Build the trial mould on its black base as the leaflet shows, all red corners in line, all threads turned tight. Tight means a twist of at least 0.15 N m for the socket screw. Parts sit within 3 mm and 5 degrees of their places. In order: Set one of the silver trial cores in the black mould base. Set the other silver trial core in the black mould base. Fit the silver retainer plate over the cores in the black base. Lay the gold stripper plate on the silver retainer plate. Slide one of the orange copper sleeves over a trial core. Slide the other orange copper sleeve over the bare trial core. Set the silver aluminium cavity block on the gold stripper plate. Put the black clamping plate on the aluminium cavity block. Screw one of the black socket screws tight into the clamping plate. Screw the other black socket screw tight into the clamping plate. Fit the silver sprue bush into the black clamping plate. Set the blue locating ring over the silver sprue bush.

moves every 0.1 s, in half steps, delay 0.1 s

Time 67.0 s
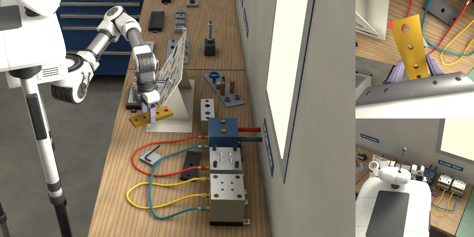C537 R463762609500600499550499413056e429704693

R466472616502460501500
R466478616500460500500e348512527
R464486616500462500500e349518516
R461496617501462498500
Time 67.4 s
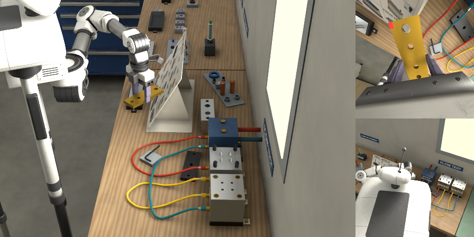C537 R455757633500600499572500431056e399708702

R459504616501462498500
R458512615502462501500
R457518613502462501500e380514471
R457522613500464500500e387504461
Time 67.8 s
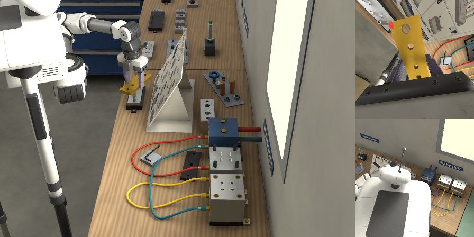C537 R447758657500600499588499453056e370715702

R455524612500466500500e402514462
R455526612500468500500e420526467
R458528607503470499500
R461528597503474499500
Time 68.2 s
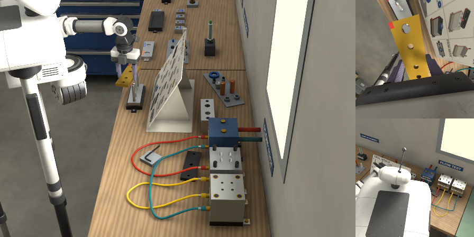C537 R437764680500600498597500475056e349719695

R466526582500478500500
R473524565500484500500
R481520549502488501500
R487514534502492501500
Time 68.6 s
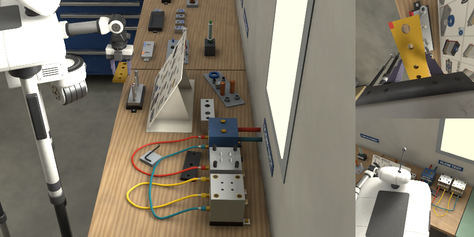C537 R430770697500600498600500491056e341723690

R493506521
R496504512501498498500
hold
R499498502
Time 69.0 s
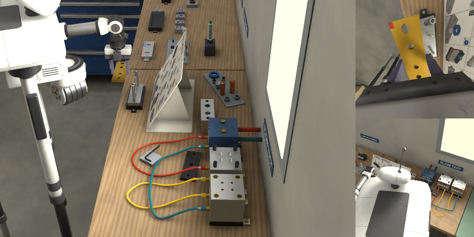C537 R428773702500600499600500495056e339725690

hold
hold
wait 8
R517496498
R538498497
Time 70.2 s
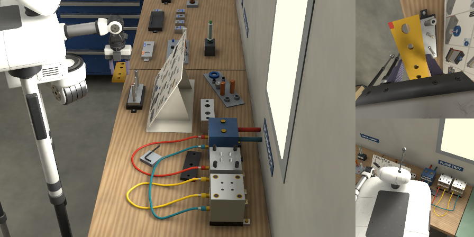C537 R428773703500600499600500495056e339725689

R561502496
R570504496
R554512497
R530518498
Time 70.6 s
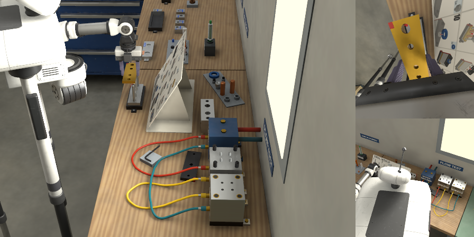C537 R440775702500600499600500495056e349724696

R510516498
R501510498
R500506500
R500506500
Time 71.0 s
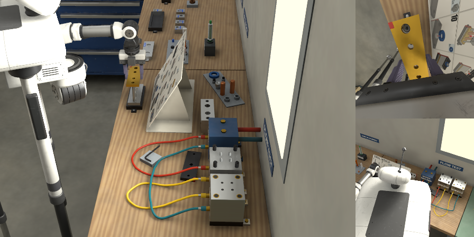C537 R443779702500600499600500495056e353726698

R500510500
R498514499e502514501
R498520499
R500528500
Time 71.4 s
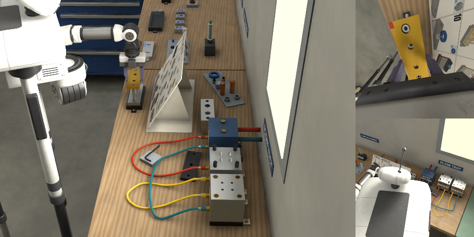C537 R443782702500600499600500495056e353728698

R500534500
R500536500
R498536499
R500536500
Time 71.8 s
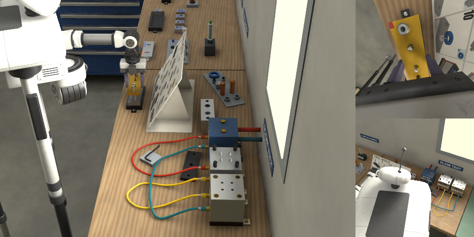C537 R443791702500600499600500495056e353732698

R498530499
R501522498
R500514500
R500510500
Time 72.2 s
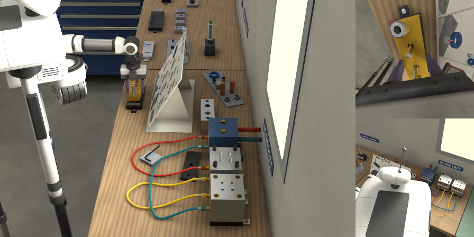C537 R443798702500600499600500495056e353735698

R498508499
R498506499
hold
hold
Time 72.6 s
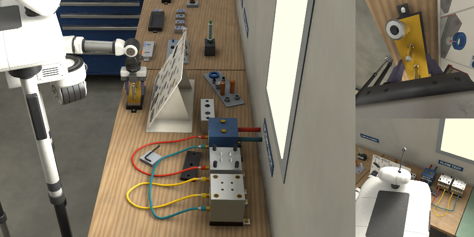C537 R443800702500600499600500495056e353736698

R500496500
hold
hold
hold
R500500500500500500512
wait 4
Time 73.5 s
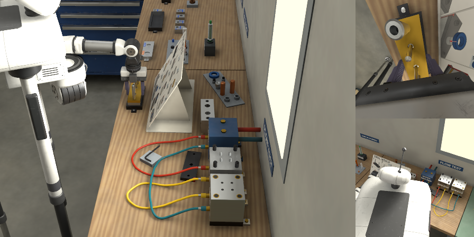C537 R443800702500600499600500495056e353736698

hold
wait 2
R500494500
R500484500
R500466500
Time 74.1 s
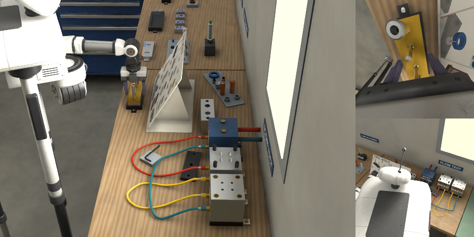C537 R443799702500600499600500495068e353736698

R500442500
R500422500
R504412500
R517410502503504499500
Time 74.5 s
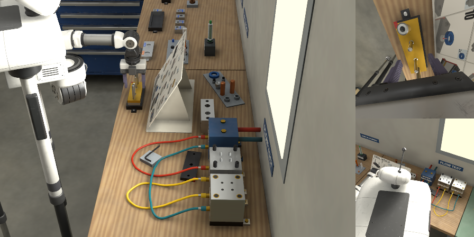C537 R443788702500600499600500495068e353730698

R541408503507506495500
R563408506514508491500
R580408506518510487500
R591408507522512484500e563458513
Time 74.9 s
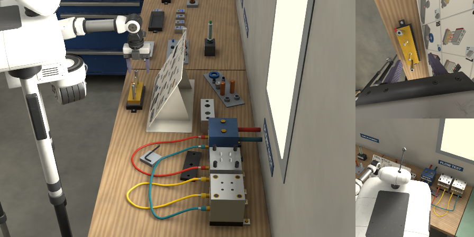C537 R450769702504600505600497491068e359720699

R597410508524512481500
R603416506523514478500
R605420506521514477500
R609426503517514480500
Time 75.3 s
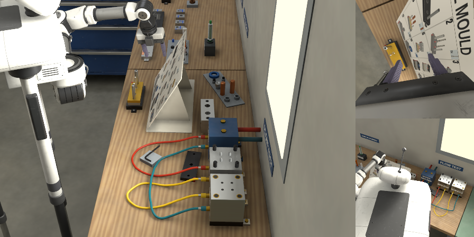C537 R470750704517597519597486481068e373711702

R614434501512514486500
R618450499507516490500
R624470495505516491500
R624494495505514496500
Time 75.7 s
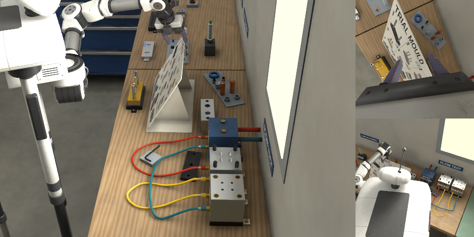C537 R494736705530592525593478469068e391705702

R620526500504514502500
R609556503503514506500
R595582509505512512500
R580598515508510515500
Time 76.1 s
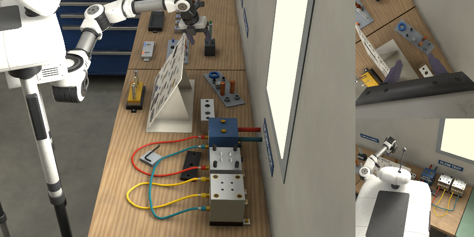C537 R519740704532592524589480459068e414706699

R569608518512508515500
R560612520513508514500
R551610520513508509500
R540604519512508507500
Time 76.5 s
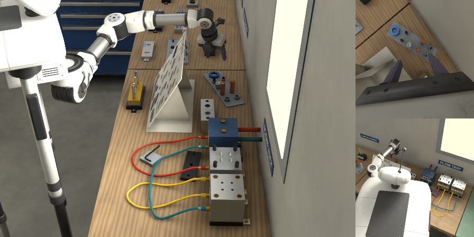C537 R535761707523593529587493452068e432714695

R528588515509506505500
R517570511507504504500
R510550507504502500500
R505534503503502499500
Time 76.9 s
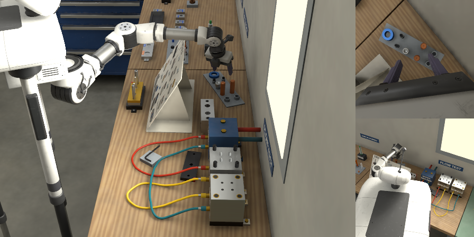C537 R542779711521592534585500448068e439723692

R501518503
R500510500
hold
hold
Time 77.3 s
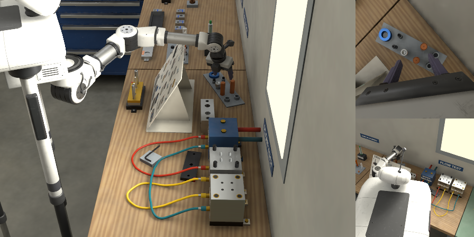C537 R542784711521591535585500447068e440725692

hold
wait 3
Re500476496
Re504450488
Re507440483
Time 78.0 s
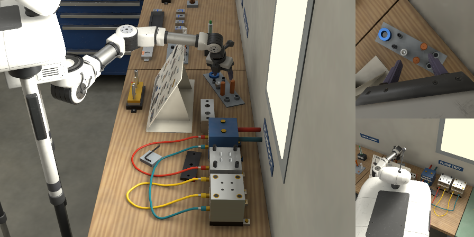C537 R542784711521591535585500447068e440723692

Re508442480
Re510444476
Re512446473
Re510458476
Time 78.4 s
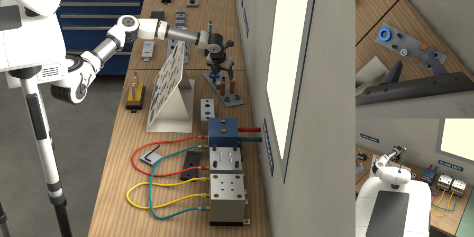C537 R543784711521591535585500447068e442711688

hold
hold
hold
hold
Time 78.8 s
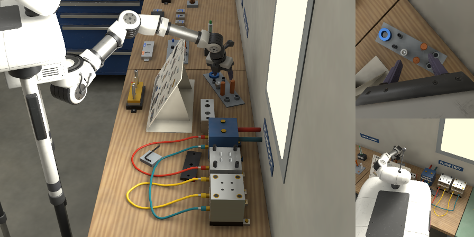C537 R543784711521591535585500447068e443706685

R500506500500500500472
R500512500
R501516498e498518508
R501516498e497520510
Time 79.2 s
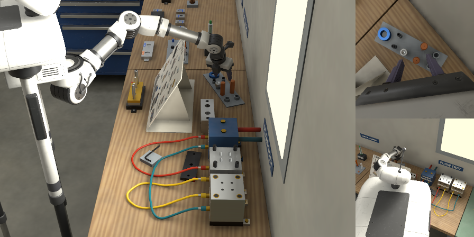C537 R543786711521591535585500447051e443706685

R500516500
R500514500
R500516500
R500516500
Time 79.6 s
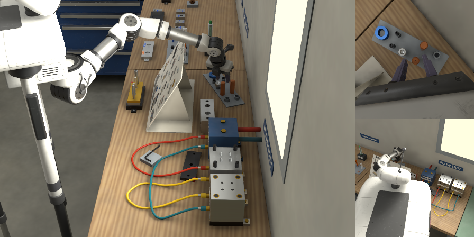C537 R543789711521591535585500447040e443710686

R500518500
R500518500
R500518500
R500518500
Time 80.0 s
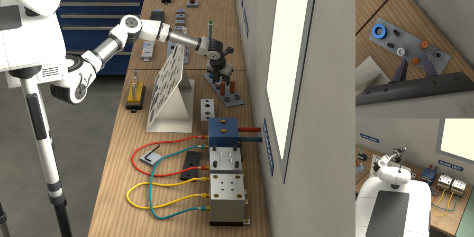C537 R543793711521591535585500447040e444711687

R500520500
R500518500
R500510500
hold
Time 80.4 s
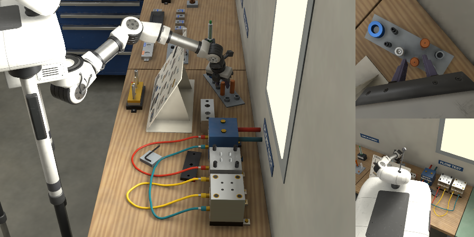C537 R543797711521591535585500447040e445714687

hold
R500500500500502500460
hold
hold
hold
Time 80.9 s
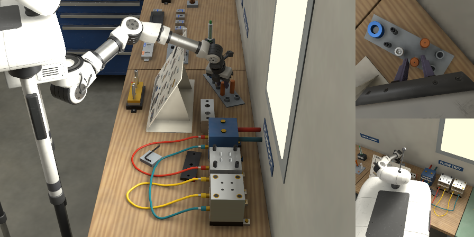C537 R543797711522591535585500447025e444714687

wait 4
R500498500
R500486500
R500472500
R498450499500498500500
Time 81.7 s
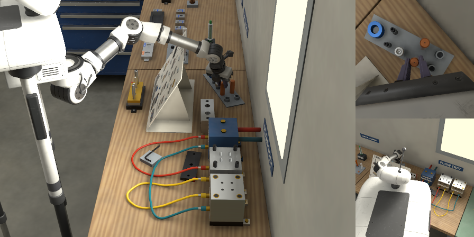C537 R543796711522591535584500447021e444713687

R494434499
R488412498500498500500e474470507
R479396498500498500500e463474514
R468388497500496500500e456478520
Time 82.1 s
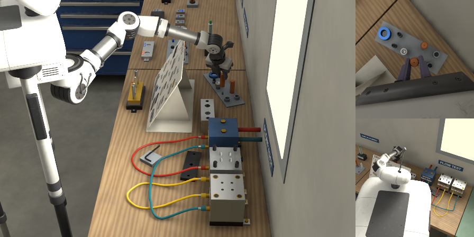C537 R541783710521591535585500447021e441707687

R458386494e451486524
R450390492500496500500e450494526
R443394493500496500500e447494524
R434398492500494500500e448494522
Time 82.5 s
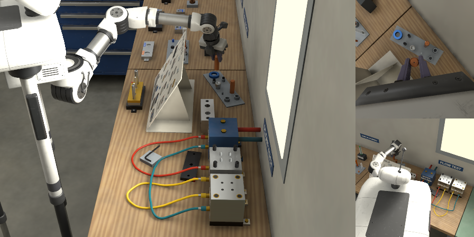C537 R533759709521591536586500449021e431704692

R428400491e446496521
R421406492499496502500e446490517
R415412494499494502500
R408426495500494500500
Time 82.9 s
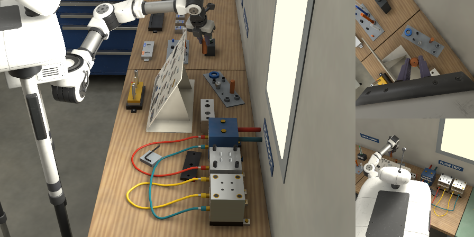C537 R518738708520591536588500452021e419702696

R403444496500496500500
R398478501499496502500
R397512507499496502500
R398542510499494502500
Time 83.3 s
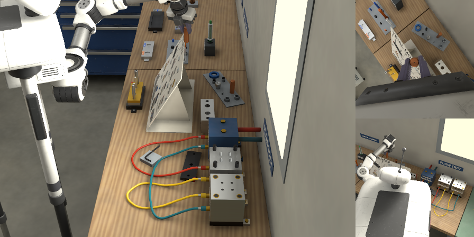C537 R498726707519591537589500455021e402697698

R398560510
R398572510500496500500e395548511
R400576511500496500500
R404578511497496501500e398542492
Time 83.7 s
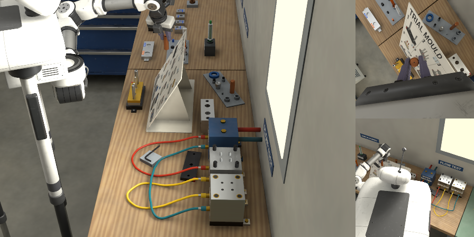C537 R477736709518591538591500458021e380703700

R407578510497496501500e399532481
R410574507500496500500
R417568508500496500500
R434558506
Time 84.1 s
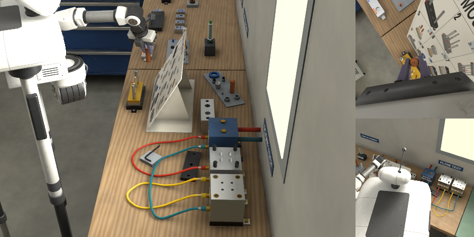C537 R457753711517591538592500461021e358712697

R450546505499498502500
R467532503
R477522501
R486514502
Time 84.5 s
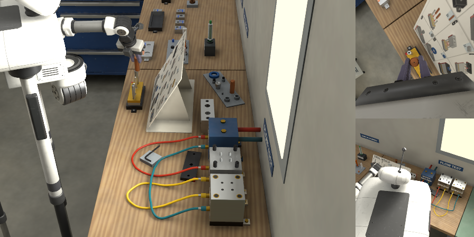C537 R445763712516591538592500462021e347719693

R493508501
hold
hold
hold
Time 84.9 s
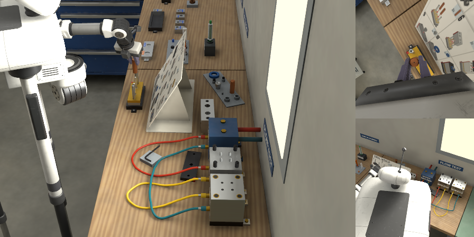C537 R444765712516591538593500462021e345720692

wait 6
R500508500
R499516502
R500520500
R500518500
R500516500
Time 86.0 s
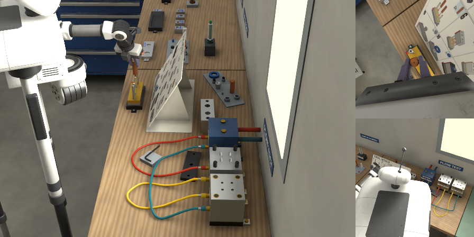C537 R444768712516591538593500462021e345721692

R500512500
R500510500
R500510500
R500514500
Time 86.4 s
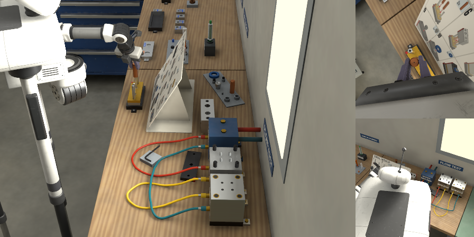C537 R444771712516591538593500462021e345723693

R500518500
R500524500
R498532499
R498536499
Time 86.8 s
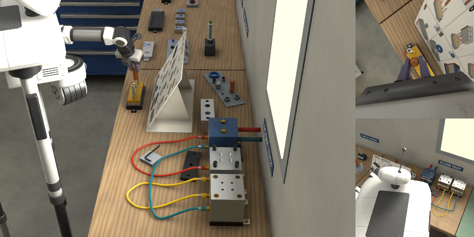C537 R444775712516591538593500462021e344725693

R500538500
R500530500
R501520498
R499510497
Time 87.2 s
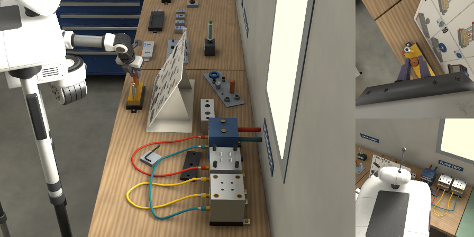C537 R444783712516591538593500462021e344729693

hold
hold
hold
R500502500
R500506500
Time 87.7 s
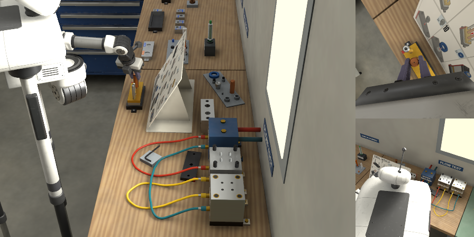C537 R444784712516591538593500462021e344729693

R500508500
R500506500
hold
R500500500
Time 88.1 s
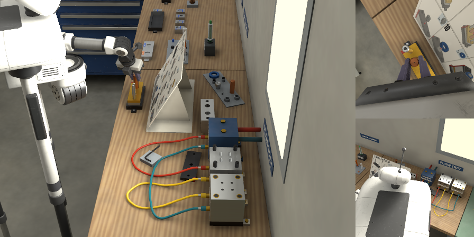C537 R444786712516591538593500462021e344730693

hold
hold
R500500500500500500519
hold
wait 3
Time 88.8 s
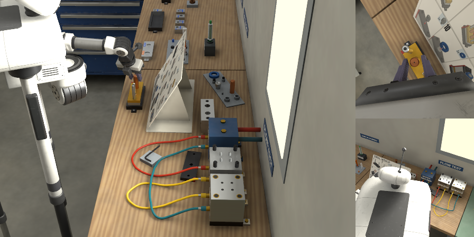C537 R444786712516591538593500462040e344730693

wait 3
R500492500
R500478500
R504460500
R513444500
